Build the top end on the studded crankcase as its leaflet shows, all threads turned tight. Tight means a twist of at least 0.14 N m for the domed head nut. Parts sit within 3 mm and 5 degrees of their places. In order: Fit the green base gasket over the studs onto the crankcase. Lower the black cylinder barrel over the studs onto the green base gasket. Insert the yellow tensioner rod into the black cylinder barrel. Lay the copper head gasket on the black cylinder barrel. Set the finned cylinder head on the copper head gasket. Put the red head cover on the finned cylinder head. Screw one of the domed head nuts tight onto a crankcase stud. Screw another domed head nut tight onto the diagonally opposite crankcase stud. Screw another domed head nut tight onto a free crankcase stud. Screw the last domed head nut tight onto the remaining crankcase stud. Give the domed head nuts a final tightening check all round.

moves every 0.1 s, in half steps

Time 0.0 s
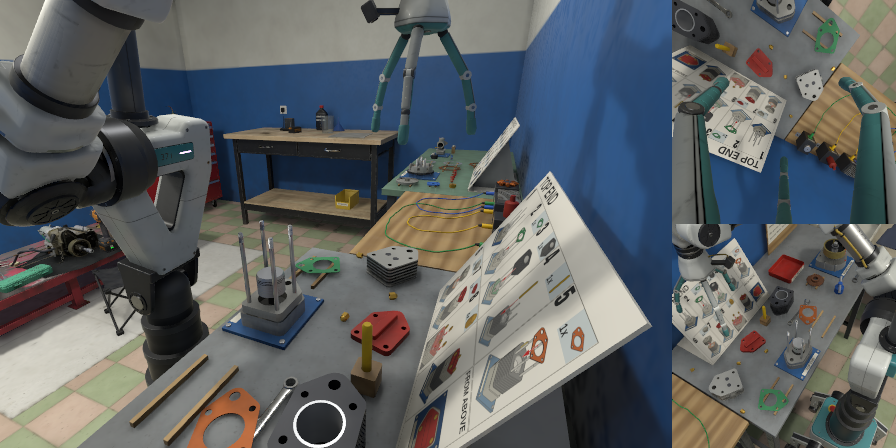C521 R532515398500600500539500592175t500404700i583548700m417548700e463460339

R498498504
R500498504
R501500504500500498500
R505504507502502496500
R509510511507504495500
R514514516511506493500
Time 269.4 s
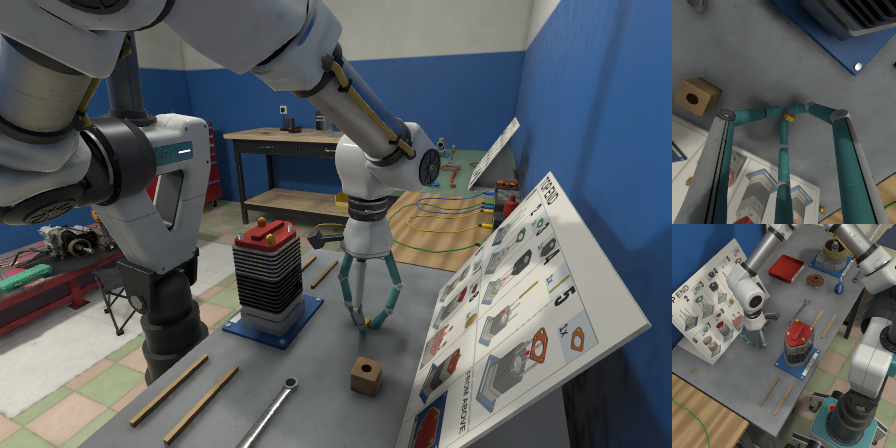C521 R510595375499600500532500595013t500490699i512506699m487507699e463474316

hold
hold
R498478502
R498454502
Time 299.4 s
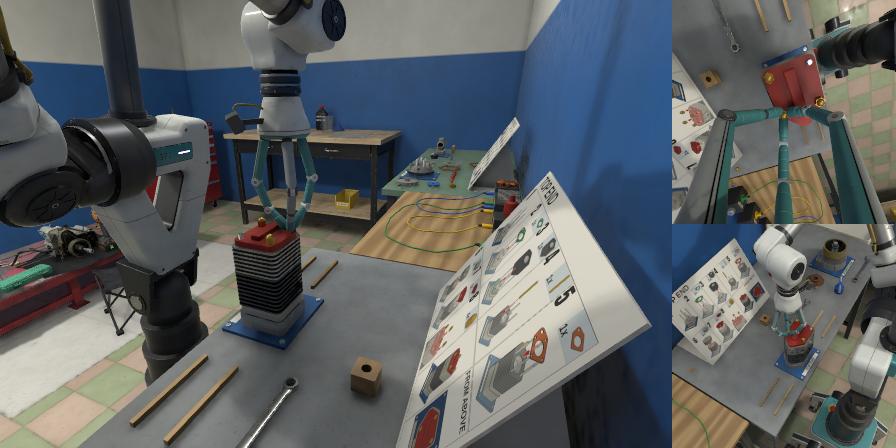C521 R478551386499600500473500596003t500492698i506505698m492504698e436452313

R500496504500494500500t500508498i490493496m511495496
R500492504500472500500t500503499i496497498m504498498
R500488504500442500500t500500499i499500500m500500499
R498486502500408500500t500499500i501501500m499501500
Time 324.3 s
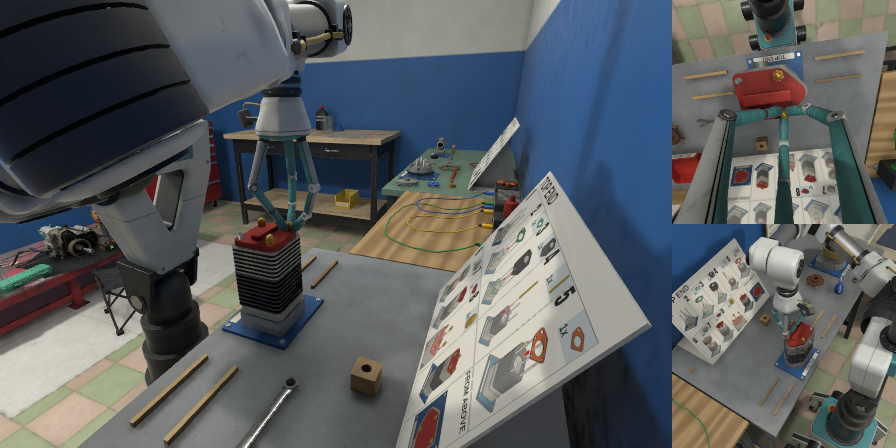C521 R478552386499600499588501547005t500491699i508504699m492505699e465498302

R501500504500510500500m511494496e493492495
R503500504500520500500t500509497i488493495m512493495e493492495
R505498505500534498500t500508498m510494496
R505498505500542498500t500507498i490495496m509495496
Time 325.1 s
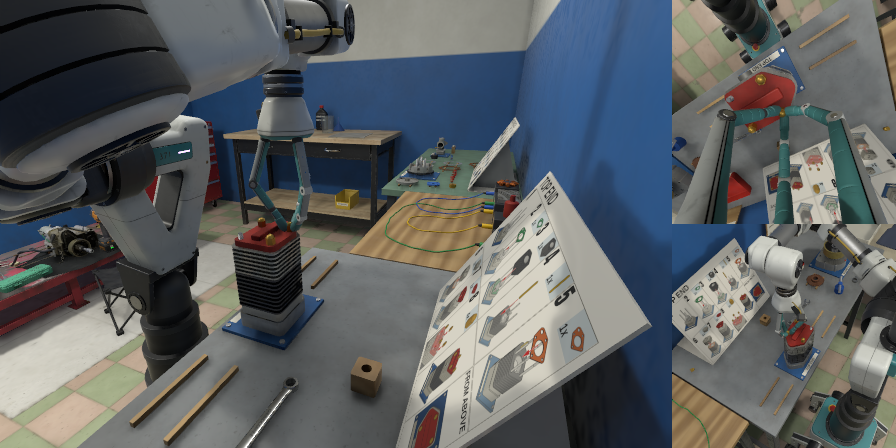C521 R479552386499600500599501510003t500489700i507503699m495504698e463494301

R502500502500536500500
Rt500505498i500497499m500499499
R501500508500506498500
Rt500504499i499498500m499500500
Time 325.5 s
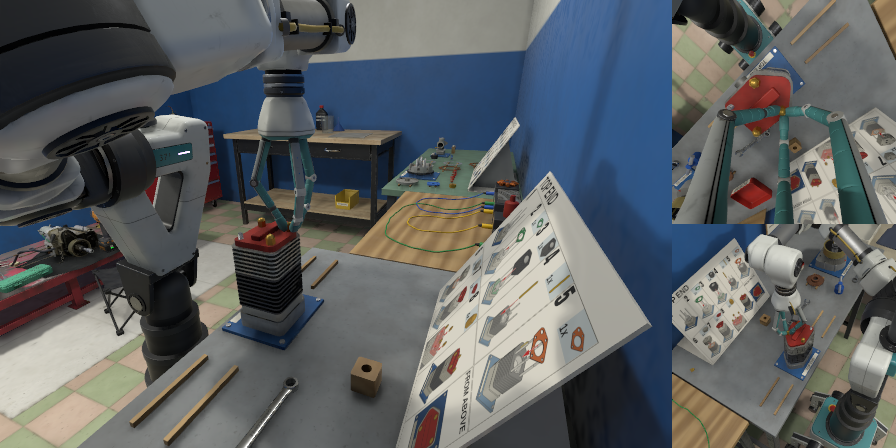C521 R479552385499600500600501490004t500488700i507504699m495503698e462492301

Rt500506498i496497499m502499500
R501500506t500511497i492495497m507496498
R503500506t500514495i488493495m512493495
R505500507t500512496i492494496m507495497
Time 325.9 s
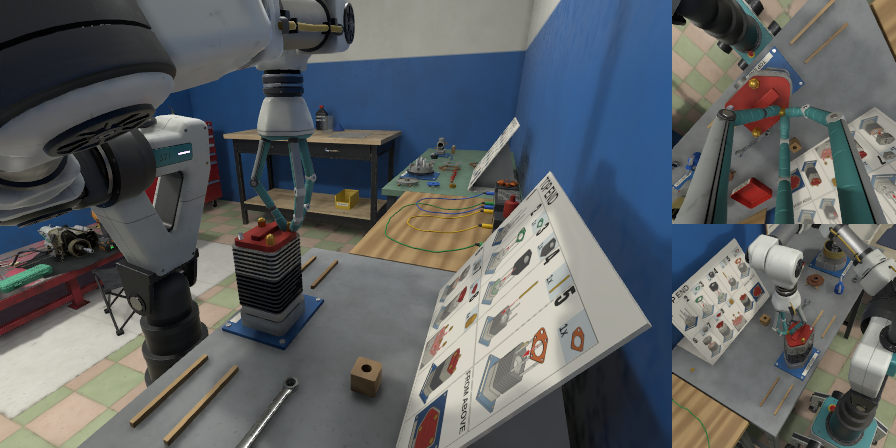C521 R479551386499600500599501490002t500488700i504504698m497503698e462492301

R507500507t500509497i495495498m503496498
R509500509t500508498i498496499m500498500
R509500511500504500500t500507498i499497499m499499500
R509502511500506500500i499498499
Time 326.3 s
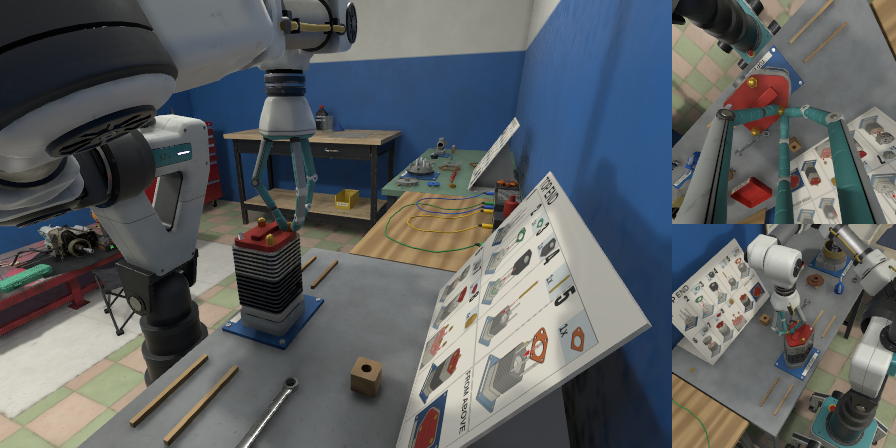C521 R480551385499600499599501489003t500486701i504503698m496503698e462492301

R507502511500506500500t500508498i500499500m499500500
Rt500510497i498498499m502498499
Rt500515495i492495497m508495497
Rt500516495i490494496m510494496
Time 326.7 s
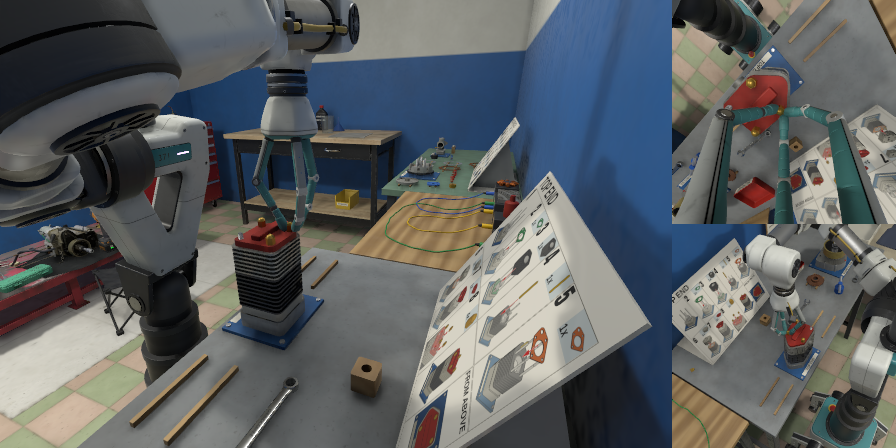C521 R480551385498600499599502487005t500485701i505503698m495503698e463492302

hold
Rt500515495i493495497m507496497
R507500511t500513496i495495498m503498499
R508502513t500513496i497493498m502499499
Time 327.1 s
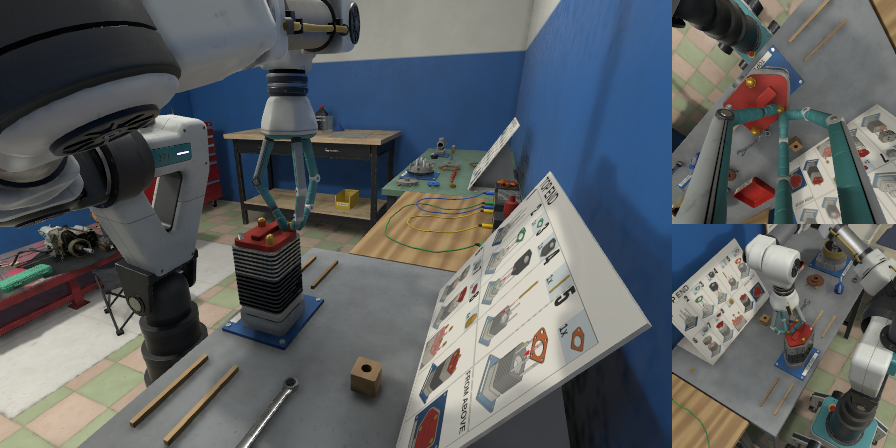C521 R480551385498600499599502487002t500485701i501506697m498500697e463492302

R512502514500502498500
R512502516
R514500516t500517495i495492497m505498498
R514500516t500522493i490489495m510496496
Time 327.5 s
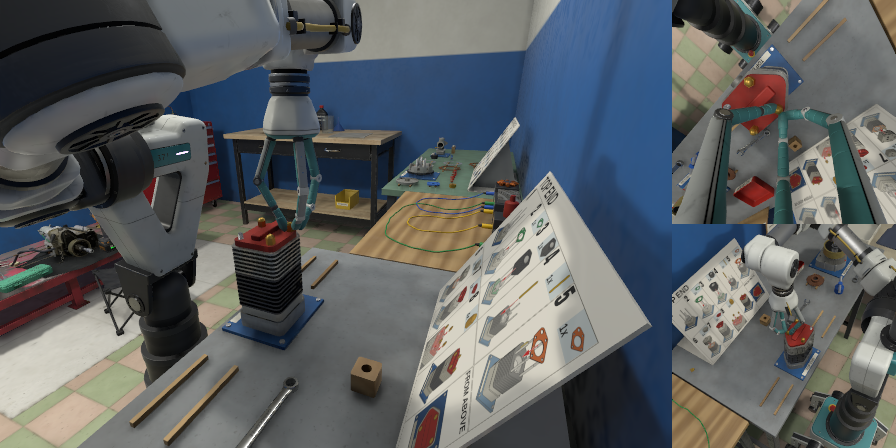C521 R481551385498600498599502487005t500482701i501506697m498499696e463492303

R514502516t500523492i490489494m511496495
Rm509497497
Ri492489496m505498498
R511502511t500524492
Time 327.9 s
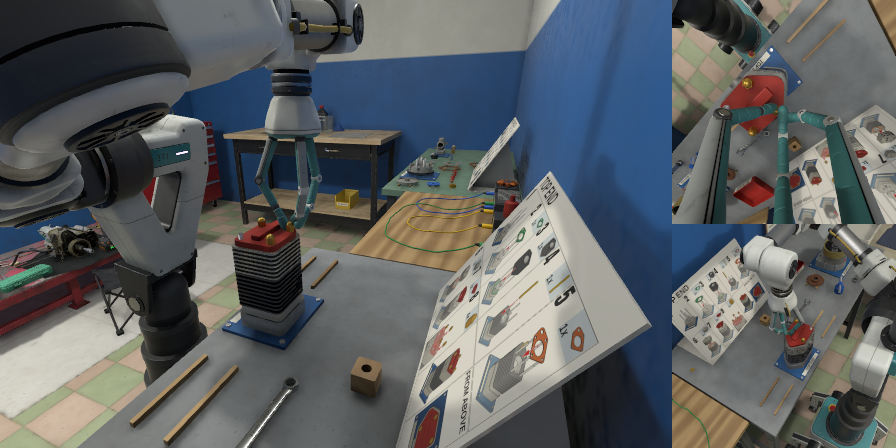C521 R481551386498600498599502487011t500482701i494501694m510492691e464492304

Rt500510498i514504506m482513509
Ri516506505m481514509
R507500509t500505497i520507504m477516508
R498502500
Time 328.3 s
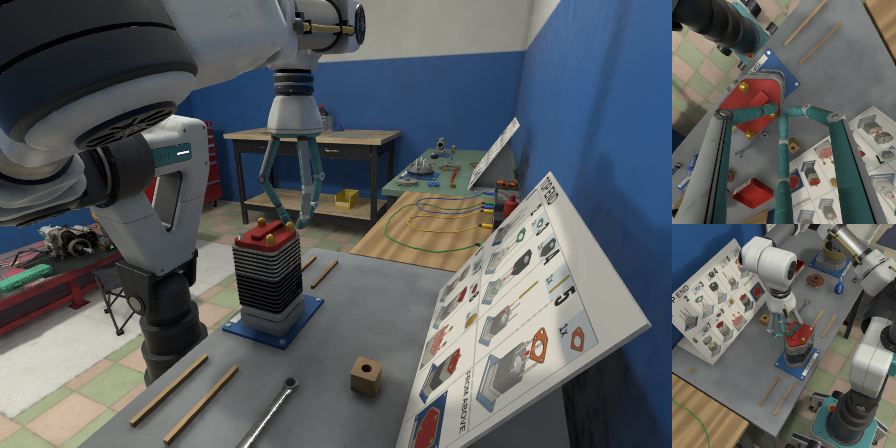C521 R482551388498600499599502487011t500484701i509506699m492505699e464492304

R487498490
R481492492t500500499
R479488491t500498500
R481484492t500496501
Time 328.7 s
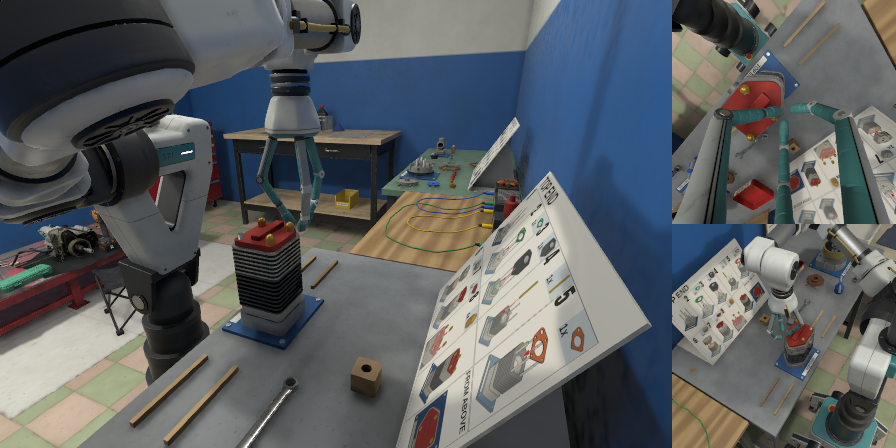C521 R481551388499600500599501486016t500489697i514509699m486509699e463492302

R481480490498492500500t500494502
R483480488498482500500t500493502
R489484495500472500500t500497501
R494490501500466502500t500500501e500504498
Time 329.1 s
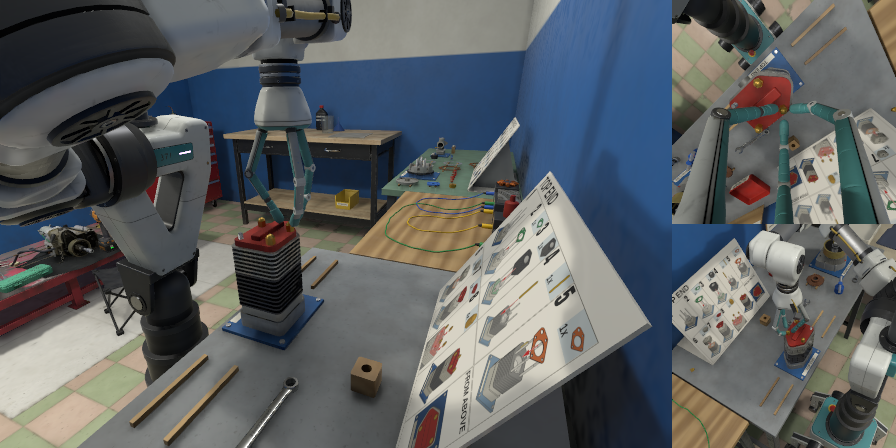C521 R478548386500600500600500495021t500483699i514509699m486509699e461491301

R498494504500464502500e502506500
R499496506500468500500t500501500
R499498506500478500500
hold
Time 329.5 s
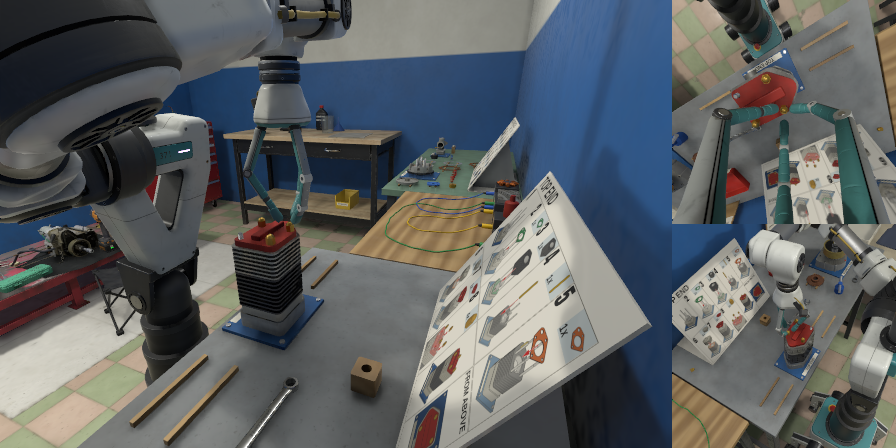C521 R478547386499600500599501514020t500484700i514509699m486509699e462492301

R500500502
hold
hold
hold
hold
